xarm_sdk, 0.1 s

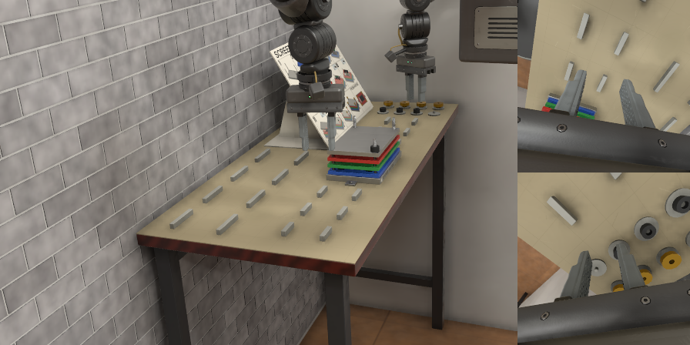R 482 -461 62, -1 0 -100, 94 -34 -1, 32. L 401 234 142, 0 0 -100, 94 35 0, 44. Base. Camera -280 1343 569, 57 -75 -35, -81 -58 -9
right.set_servo_cartesian([482.0, -460.9, 62.4, -179.6, 0.0, 70.4])
right.set_gripper_position(250)
left.set_servo_cartesian([400.5, 234.5, 142.3, -179.9, 0.1, 110.4])
left.set_gripper_position(337)
base.move(0.0, 0.0, 0.0)

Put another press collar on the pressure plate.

right.set_servo_cartesian([488.7, -490.1, 44.2, -180.0, 0.1, 70.4])
left.set_servo_cartesian([400.4, 234.5, 141.9, -179.9, 0.1, 110.4])
